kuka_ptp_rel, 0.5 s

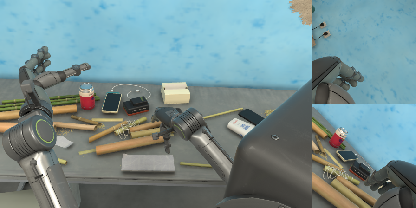R joints 6 -4 110 -28 -68 23, 618 -299 929, 24 -17 -96, 87 -39 29, 114, tips 18 -13 147, 25 124 148, 5 125 149, -15 125 145, -33 123 122. L joints 26 -5 109 42 -46 63, 703 3 1291, 24 -96 15, -97 -24 0, 114, tips 18 13 147, 25 -124 148, 5 -124 149, -15 -125 145, -33 -123 122. Torso joints 893. Camera 75 338 1641, 55 -61 -57, -71 -70 5

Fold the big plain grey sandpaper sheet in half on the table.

R: PTP_REL {A1 0.99, A2 -1.83, A3 -4.10, A4 2.88, A5 -3.03, A6 4.97}
